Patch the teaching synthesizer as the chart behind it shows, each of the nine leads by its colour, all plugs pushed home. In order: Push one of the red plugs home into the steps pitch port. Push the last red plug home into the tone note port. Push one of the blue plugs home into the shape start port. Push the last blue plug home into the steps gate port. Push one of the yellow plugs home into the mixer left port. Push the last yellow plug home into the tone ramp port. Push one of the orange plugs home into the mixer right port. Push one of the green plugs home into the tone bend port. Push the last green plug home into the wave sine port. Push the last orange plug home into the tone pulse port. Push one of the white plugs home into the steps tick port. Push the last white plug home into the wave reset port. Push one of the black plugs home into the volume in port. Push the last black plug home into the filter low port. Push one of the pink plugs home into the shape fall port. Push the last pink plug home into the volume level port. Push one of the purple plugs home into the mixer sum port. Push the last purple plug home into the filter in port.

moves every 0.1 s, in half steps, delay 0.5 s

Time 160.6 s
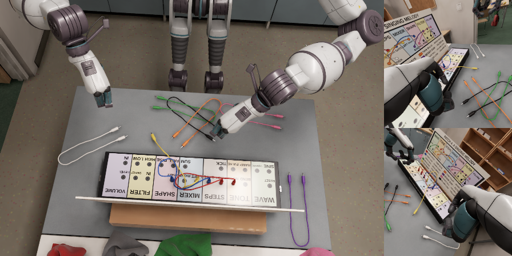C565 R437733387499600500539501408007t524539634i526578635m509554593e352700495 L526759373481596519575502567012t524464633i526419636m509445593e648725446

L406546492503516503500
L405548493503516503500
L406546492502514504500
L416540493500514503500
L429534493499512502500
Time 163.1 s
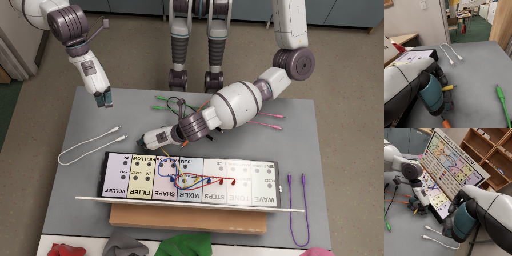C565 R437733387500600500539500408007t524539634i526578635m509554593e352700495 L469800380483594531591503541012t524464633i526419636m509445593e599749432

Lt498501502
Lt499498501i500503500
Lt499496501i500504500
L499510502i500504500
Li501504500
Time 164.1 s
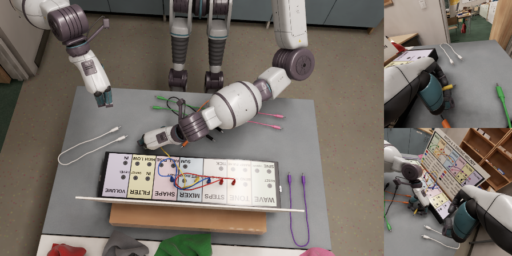C565 R437733387499600500539501408007t524539634i526578635m509554593e352700495 L469800380483594531591503541006t525461632i526424635m509445593e598749432

Lt499501501i500501500
Lt499497500i500503499m500501498
Lt499495499i501505497m500501496
L500508500t500494499i501506497
L498502499m500500496
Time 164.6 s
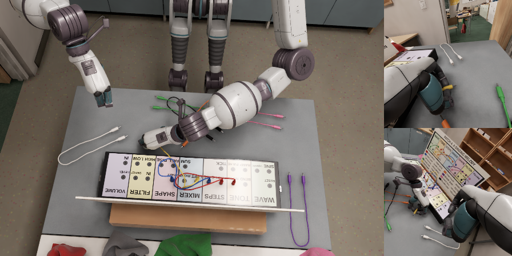C565 R437733387499600500539500408007t524539634i526578635m509554593e352700495 L469800380483594531591503541002t525459632i527430635m509445593e598749432

L498498499m500500496
L498492499t500494499m500500496
L500486500m500500496
L500480500t500496499i500504499m500500496
L500474500t500498499i500502499m500500496
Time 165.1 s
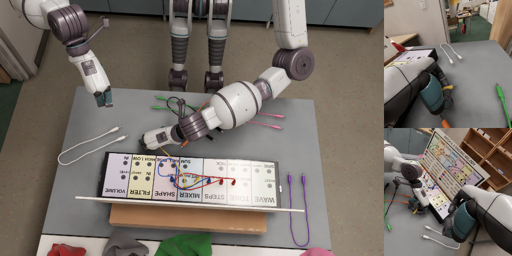C565 R437733387499600500539500408007t524539634i526578635m509554593e352700495 L469800380483594531591503541000t525458632i527431635m509446589e598749432

L500462500m500499497
L500456500m500499499
L500460500m500500501
L502474501
hold
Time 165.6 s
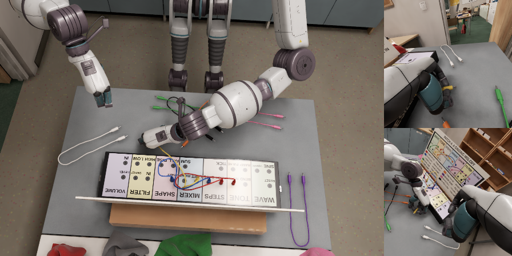C565 R437733387499600500539500408007t524539634i526578635m509554593e351700495 L469796380483594530591504541000t524458633i527431636m509446582e599748432

hold
hold
hold
L503492497500502500500
L507480495496506499500t501496499i501504498
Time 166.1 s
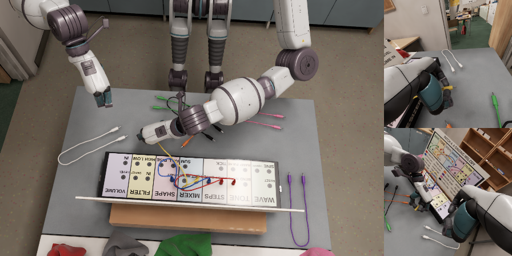C565 R437733387500600500539500408007t524539634i526578635m509554593e352700495 L469788380483594530591504541000t524459633i527431635m509445582e600745430

L516462490491510498500m500499498
L525450490488514495500i501505498
L529442488487516494500t501495499m500499498
L530440487486516495500m500500498
L533446484484516494500t501495498
L536452484483516495500m500500499e530462478
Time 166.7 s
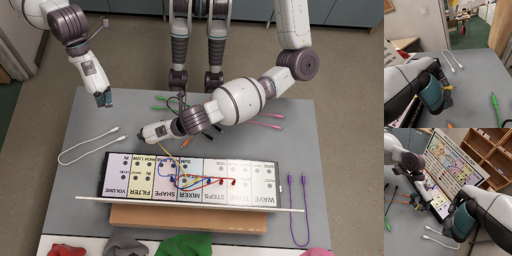C565 R437733387500600500539500408007t524539634i526578635m509554593e352700495 L469786379484594530592504539000t524458633i527431635m509445582e601744429

R507502495497498500500 L540462482481514494500t501495498i501505497
R518506492495496503500 L543468484480512496500i501505498
R533512484490492505500 L548474481477510496500
R545516476483488507500 L551480478476510494500
R559520469478488507500 L554488478474508496500t501496498
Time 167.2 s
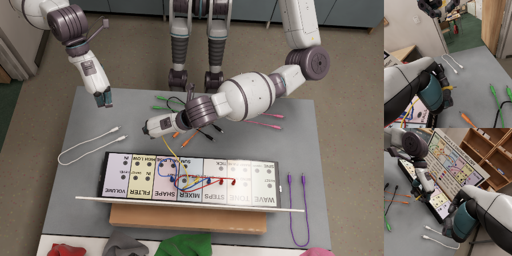C565 R437733387500600500539500408007t524539634i526578635m509554593e352700495 L477772376491598518597504526000t524458633i527431635m509445579e607736423

R570526463475490507500 L555492477473508497500
R582532458471492509500 L562498475470508498500
R589534453466494508500 L569500473466508497500
R595536453464496508500 L575502473464508495500
R595536453464500508500 L575502473463508497500
